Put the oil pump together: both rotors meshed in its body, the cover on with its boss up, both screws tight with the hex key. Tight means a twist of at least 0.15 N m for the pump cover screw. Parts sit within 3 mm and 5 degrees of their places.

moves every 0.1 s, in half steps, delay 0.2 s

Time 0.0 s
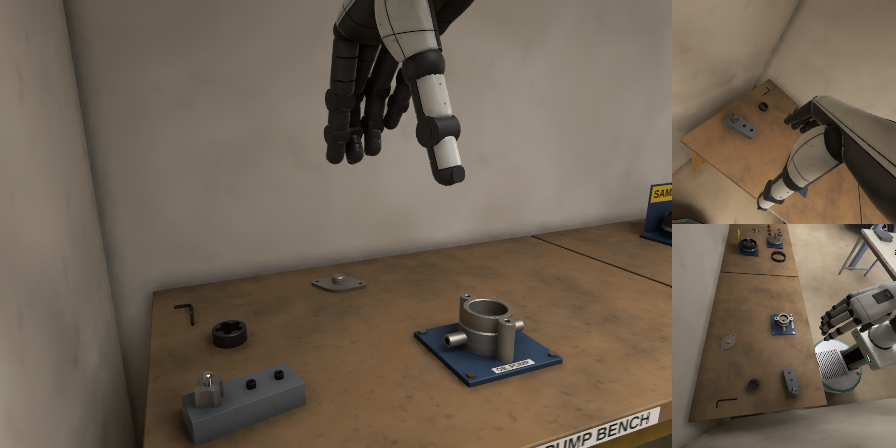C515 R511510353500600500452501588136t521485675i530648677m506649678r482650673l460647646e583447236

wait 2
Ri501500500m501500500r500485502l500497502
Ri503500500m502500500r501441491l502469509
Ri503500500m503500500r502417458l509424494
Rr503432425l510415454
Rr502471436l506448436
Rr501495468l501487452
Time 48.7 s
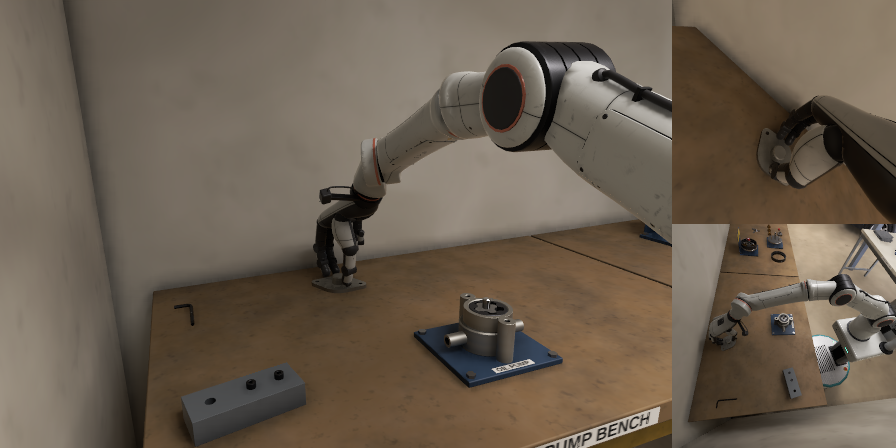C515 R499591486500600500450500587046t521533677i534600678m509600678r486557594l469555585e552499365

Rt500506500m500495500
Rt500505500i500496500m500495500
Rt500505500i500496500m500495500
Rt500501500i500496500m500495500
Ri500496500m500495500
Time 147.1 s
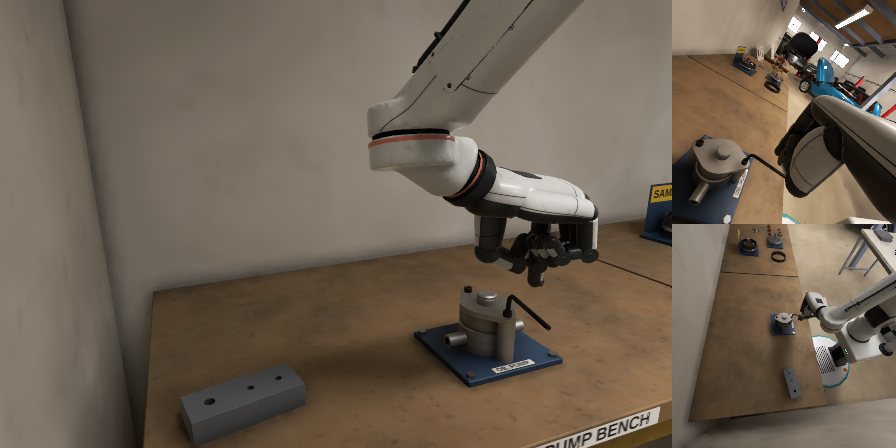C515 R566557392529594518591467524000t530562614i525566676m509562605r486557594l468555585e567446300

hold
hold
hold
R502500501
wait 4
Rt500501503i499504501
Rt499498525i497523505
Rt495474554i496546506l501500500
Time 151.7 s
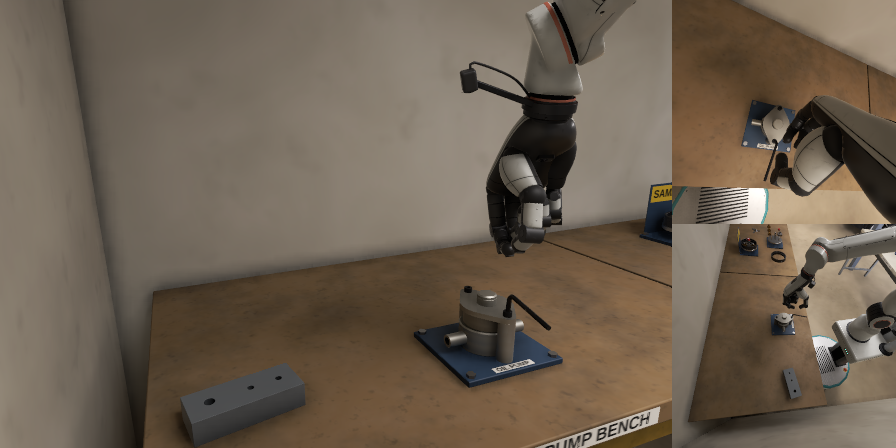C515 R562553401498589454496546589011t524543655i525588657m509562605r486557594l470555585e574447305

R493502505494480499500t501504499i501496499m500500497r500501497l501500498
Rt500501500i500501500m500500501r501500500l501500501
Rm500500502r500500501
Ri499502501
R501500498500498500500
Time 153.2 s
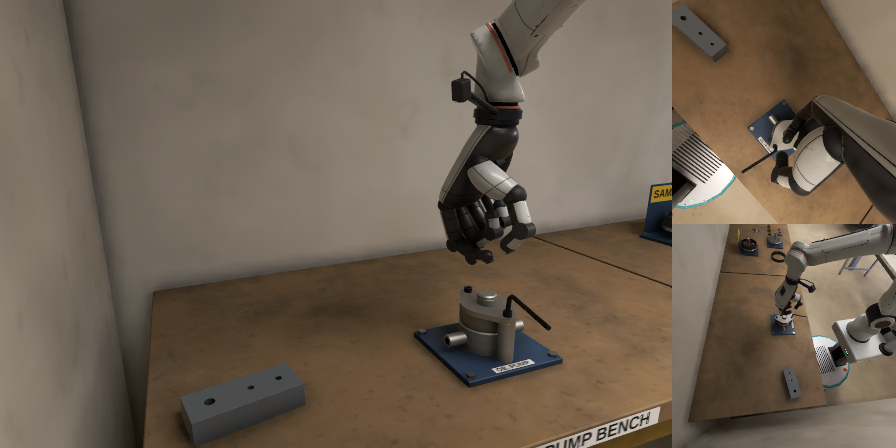C515 R559555405537582456445557561007t525546654i525588657m509562606r486557594l470555585e570451320

R494506499502464501500
R496504500502464501500
R496506500504464502500
R496506500503464504500
R496506500503464504500
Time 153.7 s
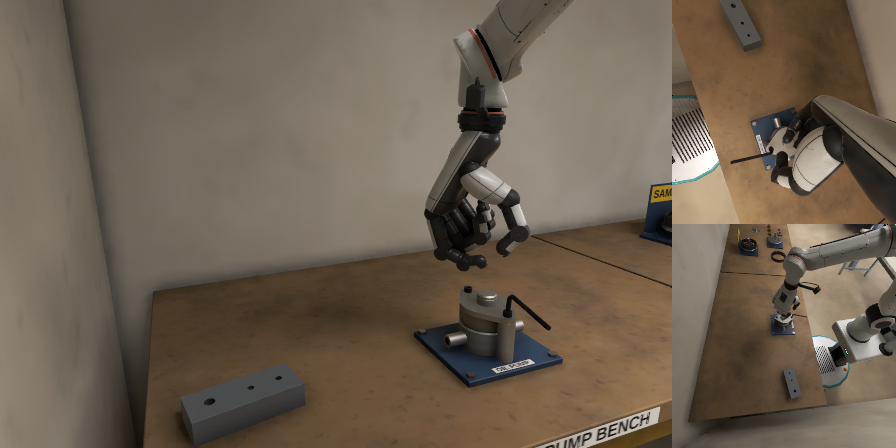C515 R557557407550582473427557539007t525546654i525588657m509562606r486557594l470555585e569451319

R496506498503464504500
R498506499503466504500
R498506499503468504500
R499504497501476503500
R501502498499486502500
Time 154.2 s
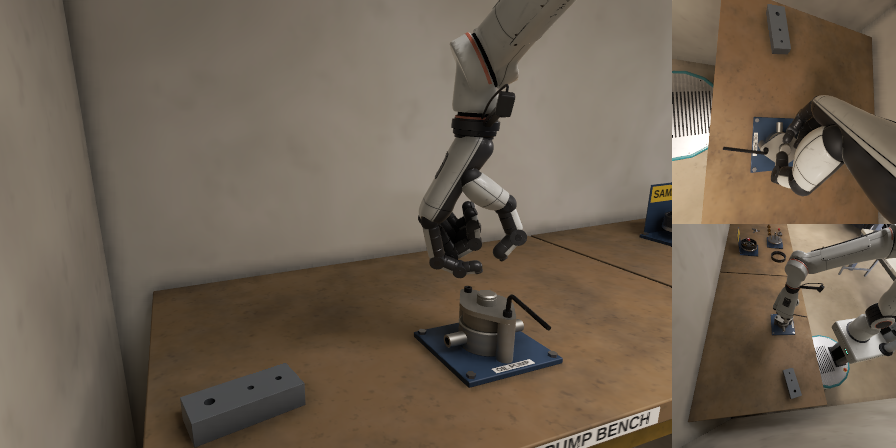C515 R556559408553584494417554513007t525546654i525588657m509562606r486557594l470555585e569451318

R501500498499492502500
hold
hold
hold
hold
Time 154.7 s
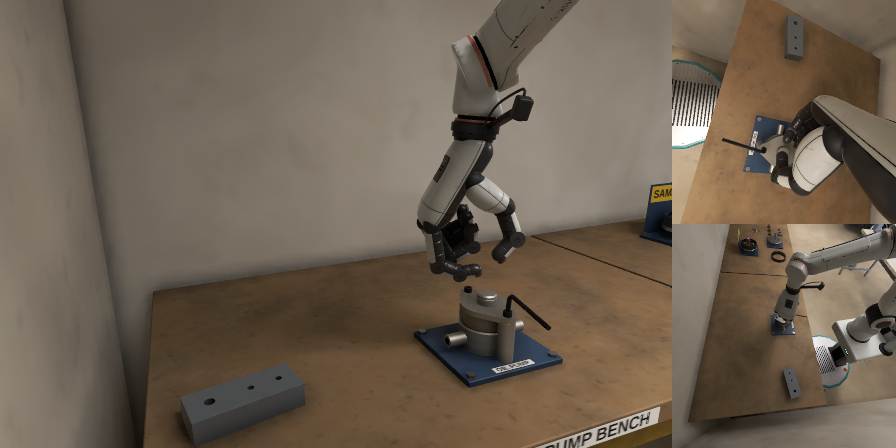C515 R556560408553585499415553504007t525546654i525588657m509562606r486557594l470555585e569451318

R509510482500492500500
R517522464502484501500
R521528455502480501500
R524530458500482500500
R523532474500488500500
R520530492
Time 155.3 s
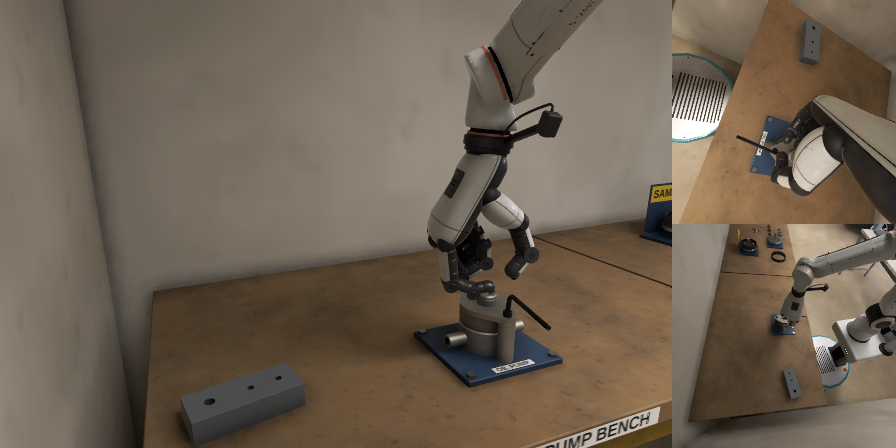C515 R560566401552585507415552493007t524546654i525588657m509562606r486557594l470555585e571449313

R512516499
hold
R501498498
Rt500505500i501495500
hold
Rt500505500i501494499
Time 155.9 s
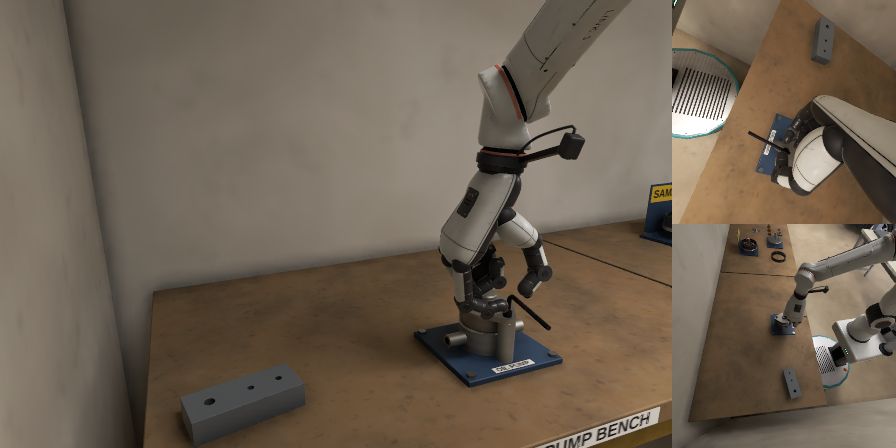C515 R563570400552585508415552491006t524547654i525587657m509562606r486557594l470555585e571449313

Ri500494499
Rt500502500i500495500
Rt500503500i501495500
Rt500503500i501495500
Rt500504500i501495500
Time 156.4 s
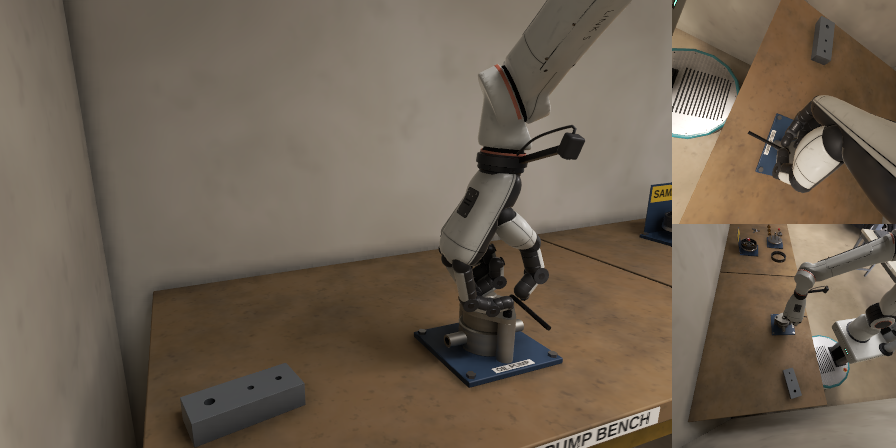C515 R563570400552585508415552491000t525553655i526578657m509562606r486557594l470555585e571449313

Rt500504500i500497500
Rt500500499i500499499
Rt500502498i500497497m500500497r500500498l500500498
Rt501505497i501494496m500499495r500500496l501500496
Rt501506497r500500496
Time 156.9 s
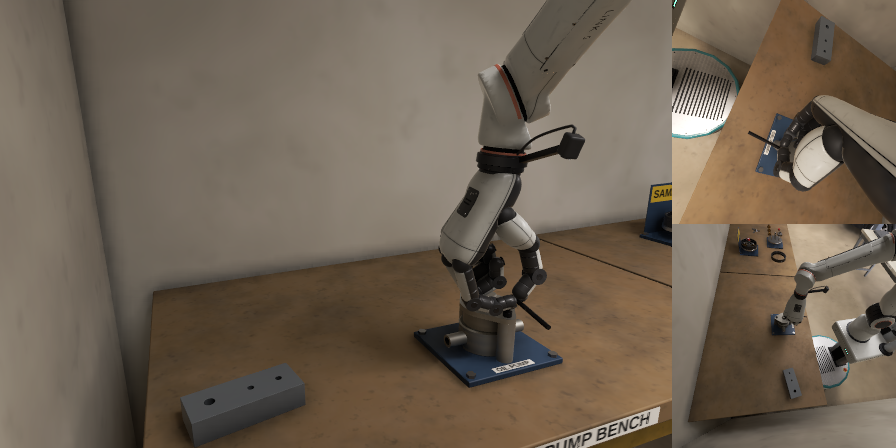C515 R563570400552585508415552491000t524554654i527575657m509562605r486557593l470555585e571449313

Ri501493496m500500495r500500496l501501496
Rm500500495r500500496l501501496
Rm500500496r500501496
Rm500500496r500501496l500501497
R500492500m500500496r500501496l500501497
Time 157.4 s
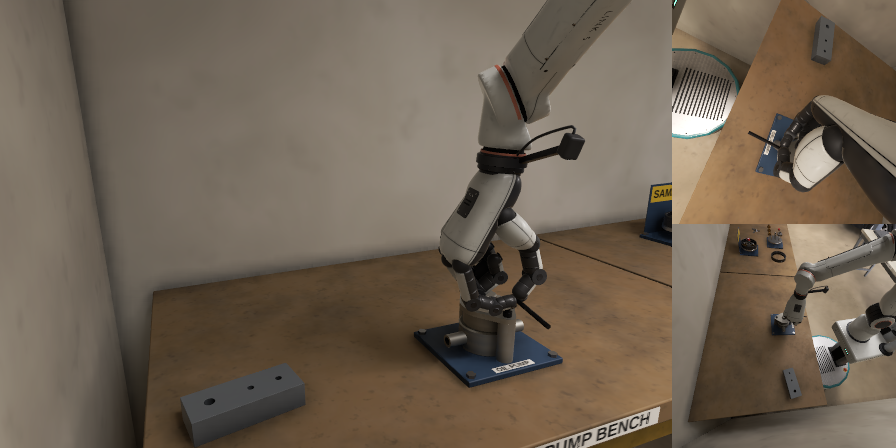C515 R563570400552585508415552491000t524555654i526575657m509561597r486557587l470557578e571449313

R497480501m500500496r500501496l500501497
R483476502499500502500m500501496r500501496l500501497
R461486509497498505500
R438500520497498510500m500502498r499502498l500501498
R417508529496498512500
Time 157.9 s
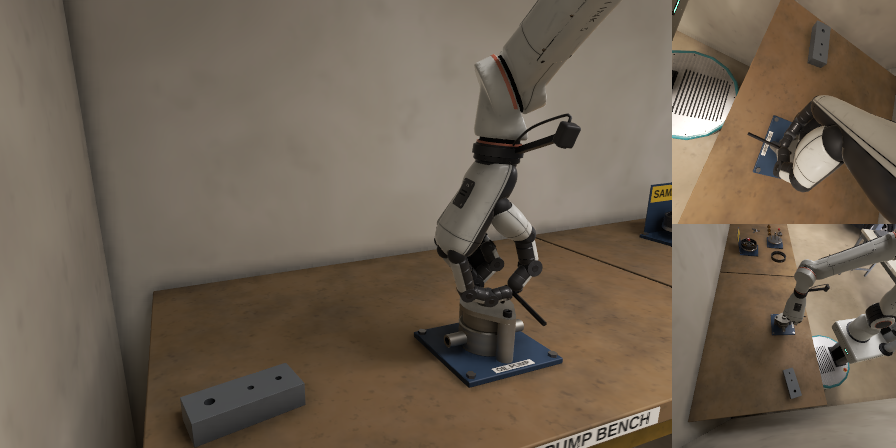C515 R559567401550586507414551490000t525555654i526575657m509562591r486558581l469558573e570449314

R406512532495498513500
R402516532496498516500
R400520531498498517500
R400520531498498517500
R402520532496496516500
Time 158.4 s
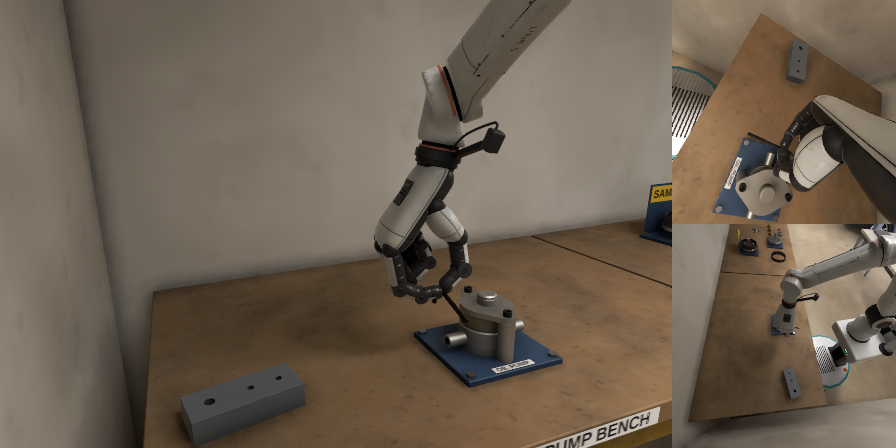C515 R532571409539592504409540486000t525555654i526575657m510564590r486560580l469559572e563455327

R403518531496496516500
R403520531498498517500
R402518532498498517500
R401518534498498517500
R404518533498498517500
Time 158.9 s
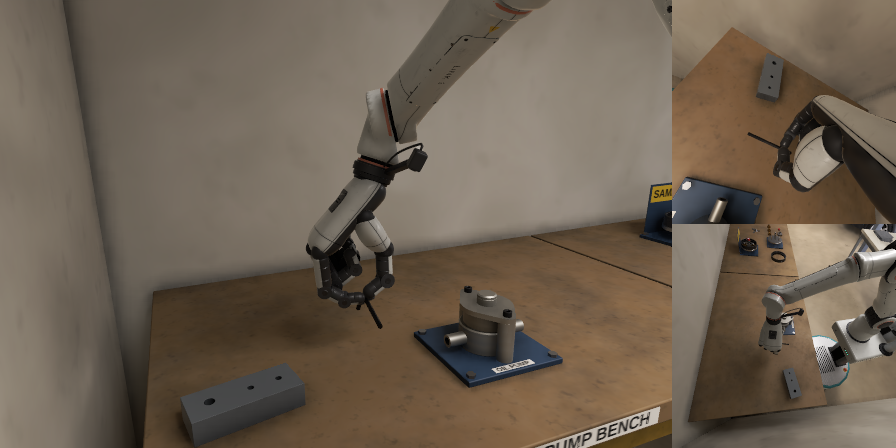C515 R504577417527596500405527482000t525555654i526575657m510564590r486560580l469559572e553465341

R402518532498498517500
R402518532498498517500
R402518532497498519500
R401516534495498518500
R404512533496498516500
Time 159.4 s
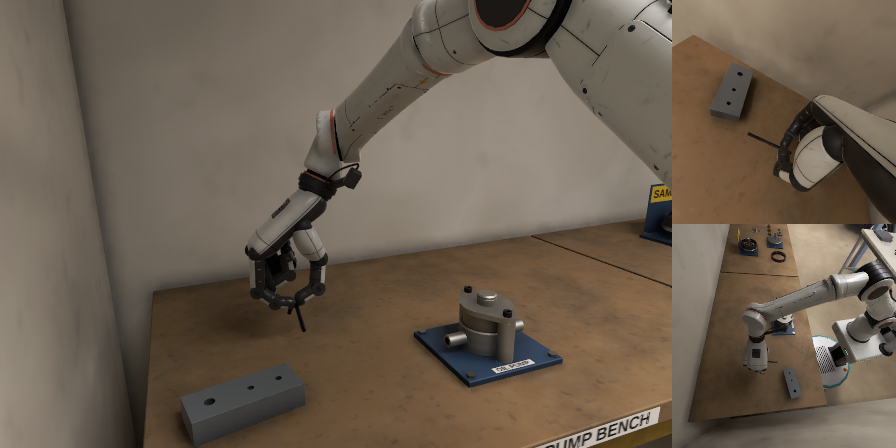C515 R475582426514599496403513479000t525555654i526575657m510564590r486560580l469559572e542482353

R410510530499498515500
R426506525500498513500
R448502518499498511500
R469500511500500509500
R486500506
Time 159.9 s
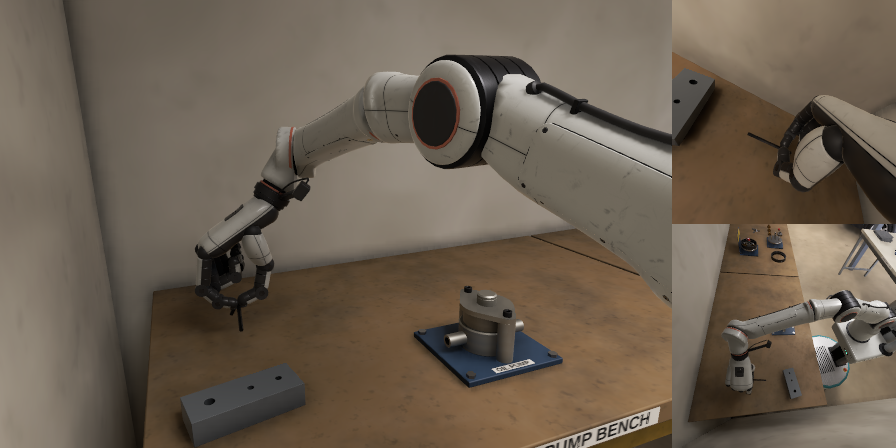C515 R453585433505600492403503476000t525555654i526575657m510564590r486560580l469559572e533506362

R495498504
R499498502
hold
hold
hold
hold
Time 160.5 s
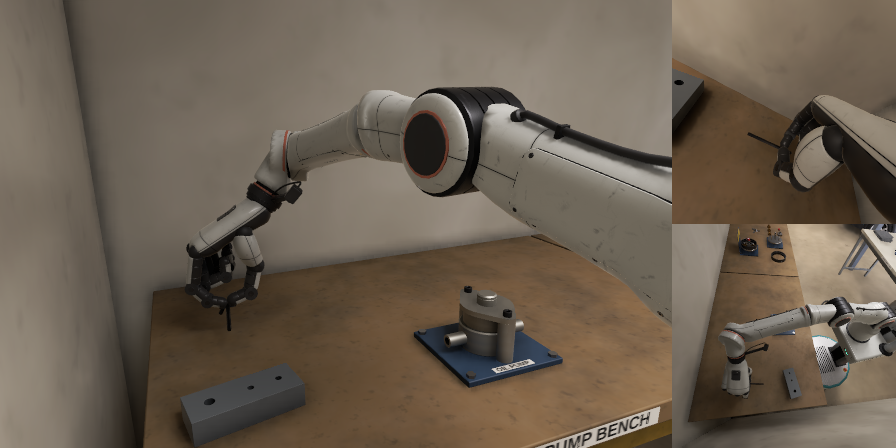C515 R450585434502600493403500477000t525555654i526575657m510564590r486560580l469559572e532508363

hold
R503496499
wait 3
B503501500
B513505500
B527511500
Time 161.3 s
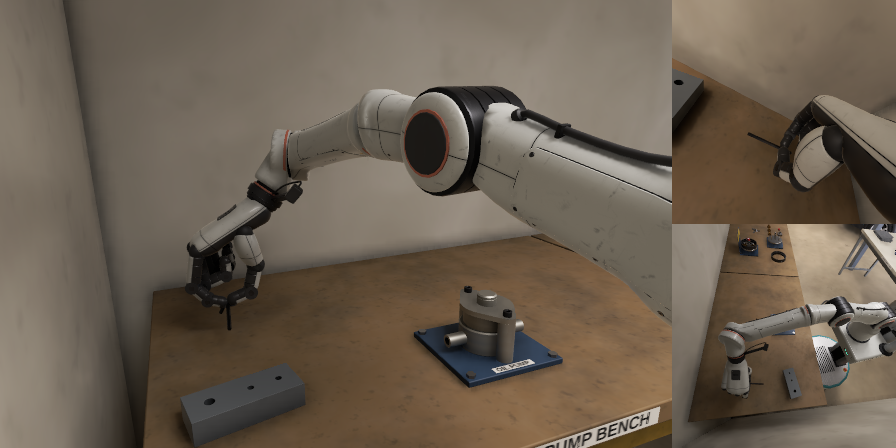C515 R450585434502600493403500477000t525555654i526575657m510564590r486560580l469559572e532508363

B540516500
B548519500
B550519500
B545518500
B537515500
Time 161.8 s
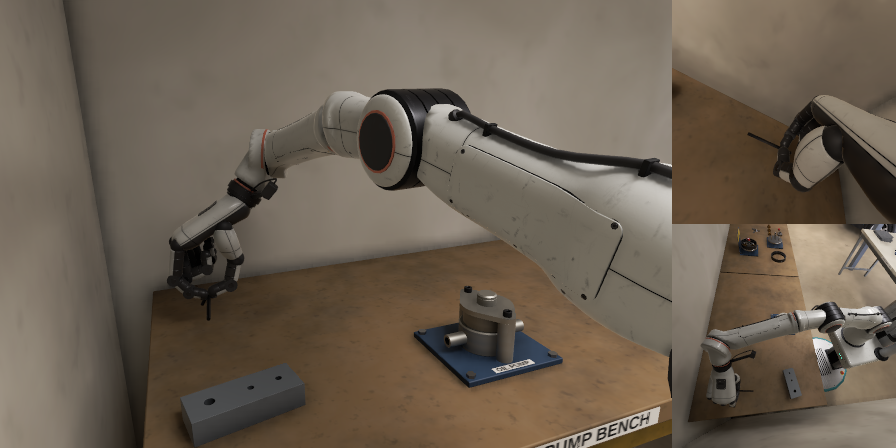C515 R434585447502600493403500477000t525555654i526575657m510564590r486560580l469559572e514509378

B523509500
B509503500
hold
hold
hold
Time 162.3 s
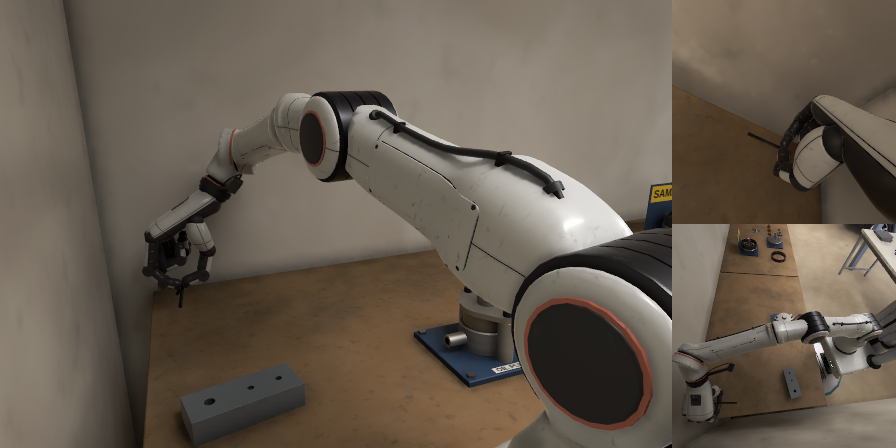C515 R423585457502600492403501477000t525555654i526575657m510564590r486560580l469559572e505508385

hold
hold
hold
R503508499
R504520497t500506498i502492496m500500499r500502499
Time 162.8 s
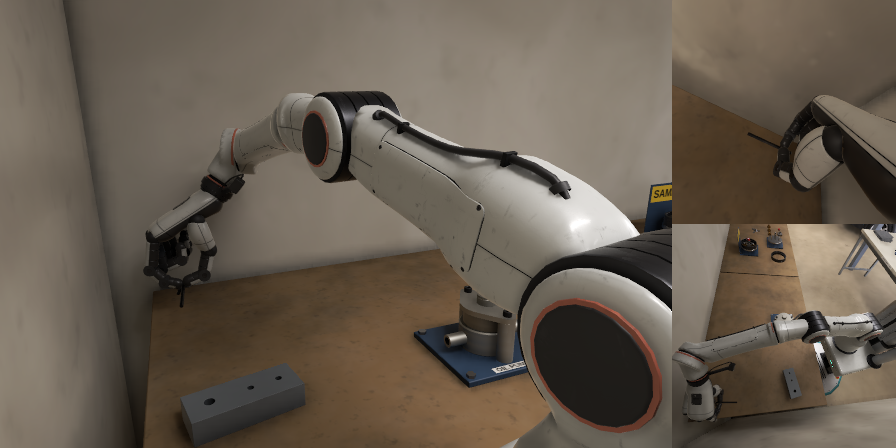C515 R423585457502600493403500477000t525555654i526575657m510564590r486560580l469559572e505508386

R504526497
R503520499
R503516499i501493495
R503512499
R505508498
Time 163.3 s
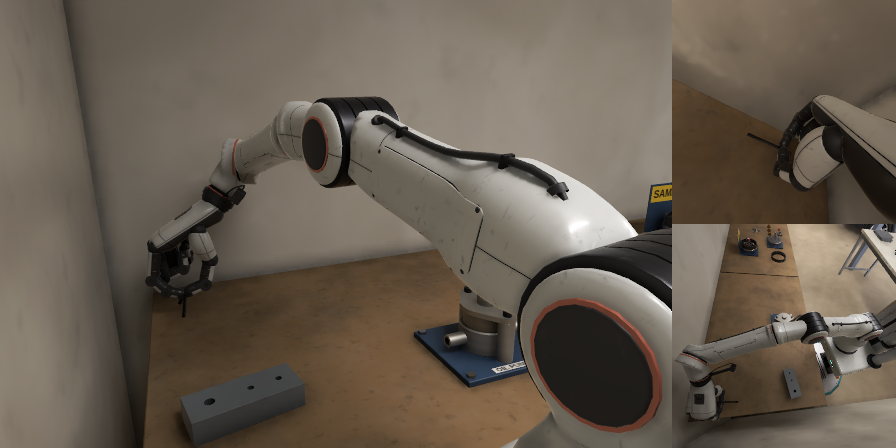C515 R423591457502600492403500477000t525555654i527574657m510564589r486561579l469559572e505510386

R507504499
R509502500
R511504501
R512506499
R512510499
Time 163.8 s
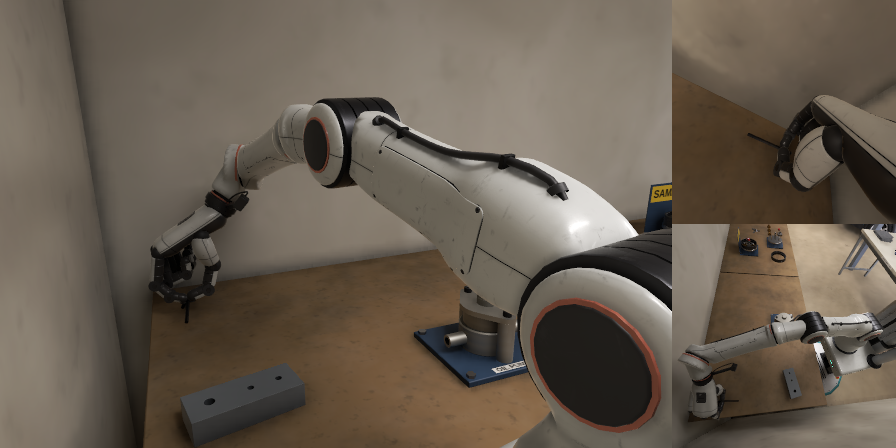C515 R425593457502600493403500477000t524555654i527574657m510564589r486561579l469559572e505510386

R511512501
R509514500
R507516499
R505518498
R505512498
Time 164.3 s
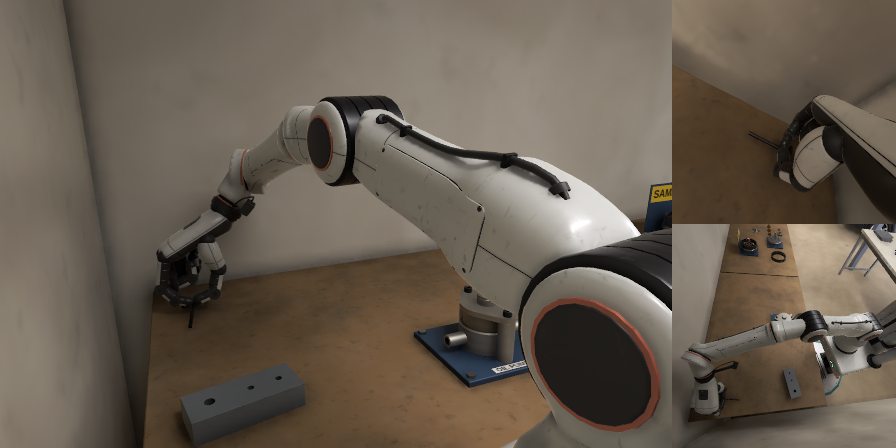C515 R427597458502600493403500477000t524554655i527575656m510564589r486561579l469559572e506510387

R503506499
R503502499
hold
hold
Rt500504498i500497498
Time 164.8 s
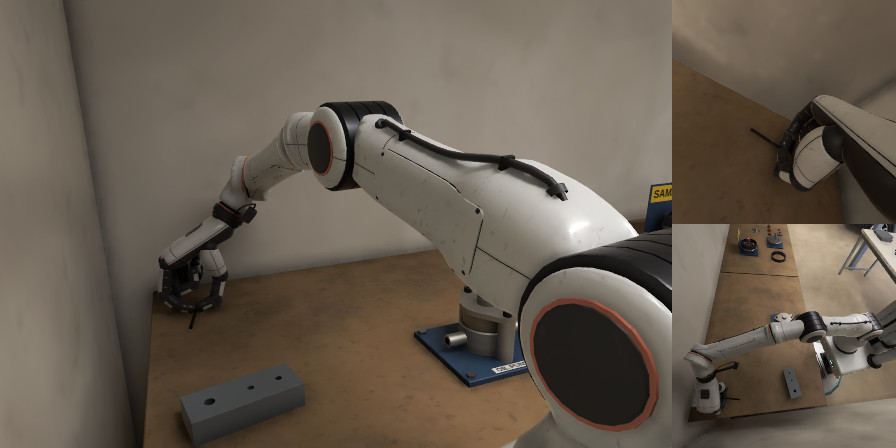C515 R427599458502600493403500477000t524554655i527574656m510564589r486561579l469559572e506511387

Rt500499500i500499500
Ri500501500
Rt500498500i500502500
Rt500498500i500503500
Rt500497500i500503500
Rt500492500i499509500m500499506r500498505l501498504
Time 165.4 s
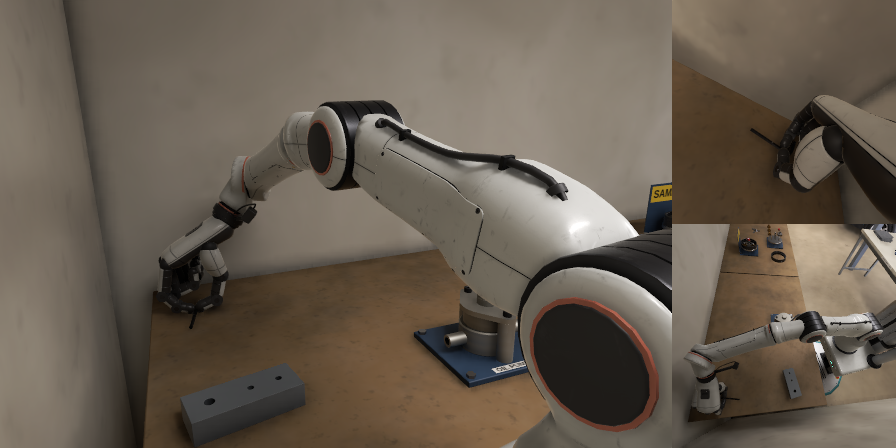C515 R427599458502600493403500477000t524553655i527576656m510564589r486561579l469559572e506511387

Rt501491501m500499508l500498505
Rt501492501m499501510r500497509l501497505
Rt500495500m499500509r500499506l501499506
R501490498t500497500m500500503r500500505
R502474496t500499500m500500503r500500503l500501504
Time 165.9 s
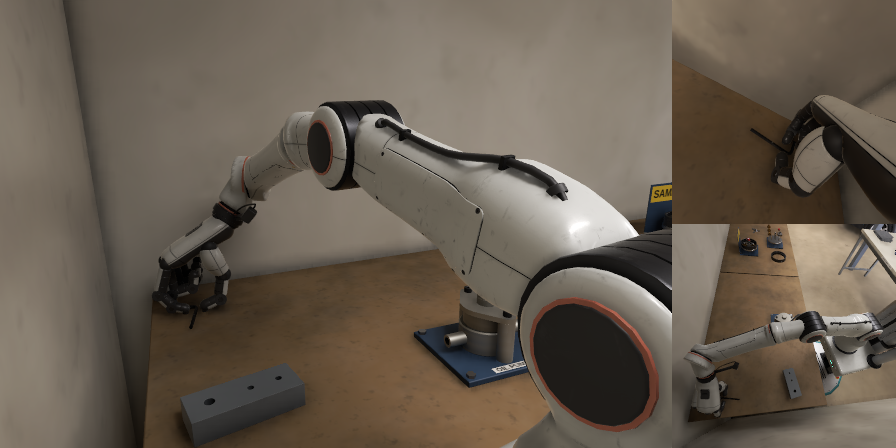C515 R427599458502600493403500477009t525544655i526585656m509563599r486558587l469556578e506511387

R505454494t500497500i499506500m500500503r500500503l500500503
R511442488t499492501i498512500m500499504
R517430480t497488506i497516503r500499502
R521418473t494486514i496515511l501499501
R522414471t497492509r500499501
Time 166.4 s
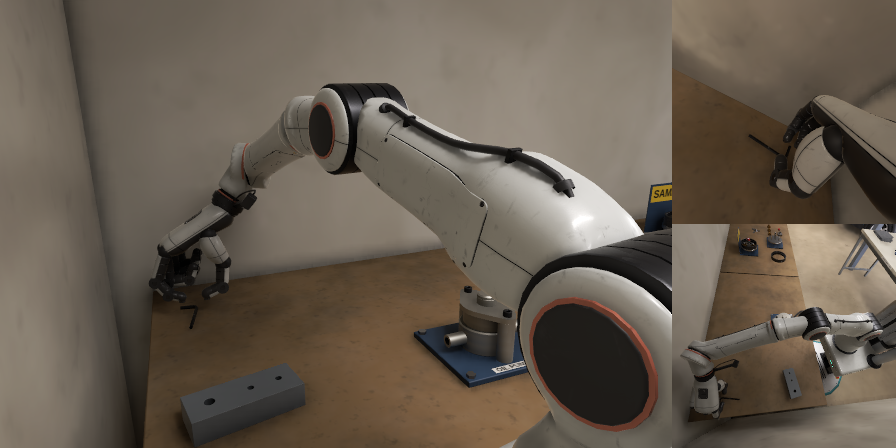C515 R429589456502600493403500477021t524536656i524595656m509562605r486558592l469556584e508500384

R521420473t497498503i499504506
R518436478t499500499
R513454484
R509474491t502499500
R505488494
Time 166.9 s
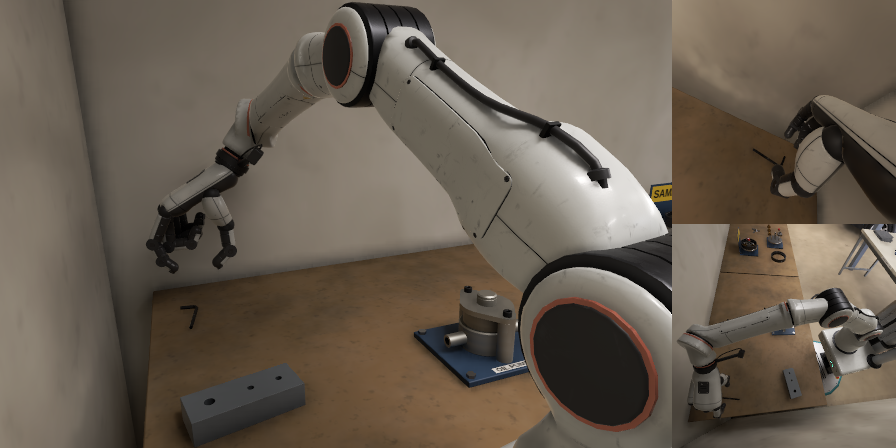C515 R434569450501600494403500477037t519526666i521607667m509562605r486557594l470555585e513485377

R502494496t502500500
R501496498
hold
hold
hold
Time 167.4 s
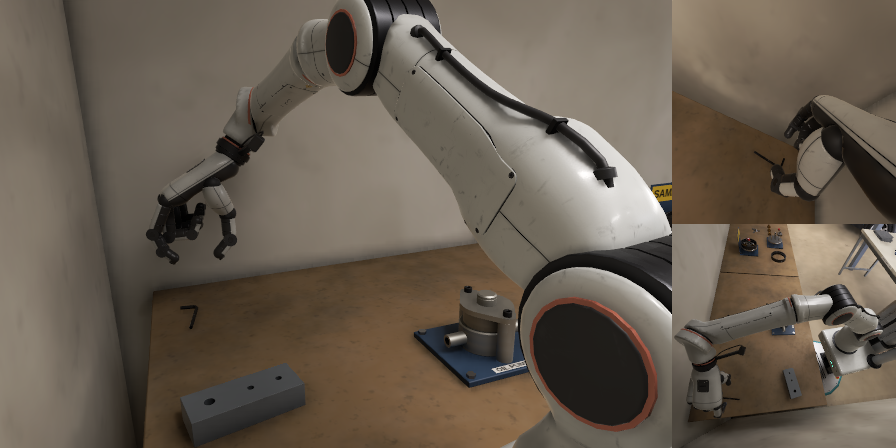C515 R434566449502600493403500477037t521526666i521607667m509562605r486557594l470555585e513484377

hold
hold
hold
hold
hold
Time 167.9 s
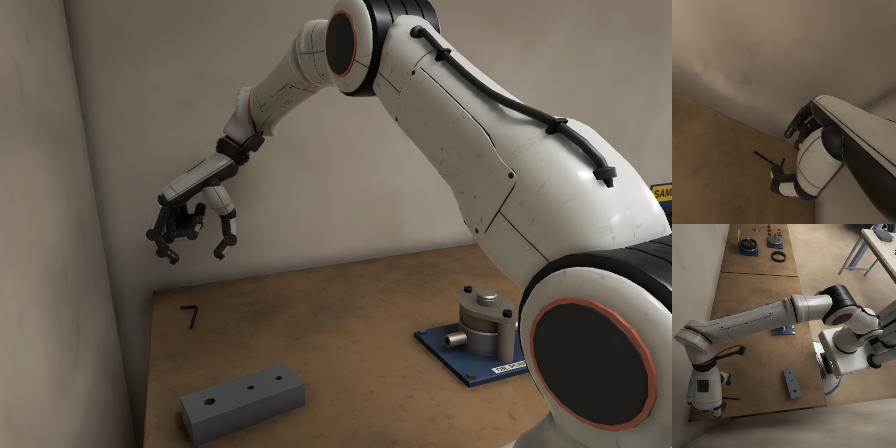C515 R434567449502600493403500477037t521526666i521607667m509562605r486557594l470555585e513485377

hold
hold
hold
hold
hold
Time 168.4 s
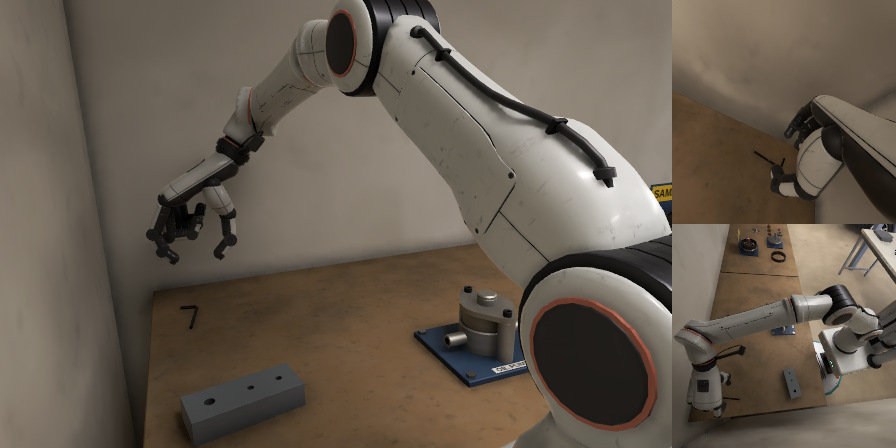C515 R434567449502600493403500477037t521526666i521607667m509562605r486557594l470555585e513485377

done
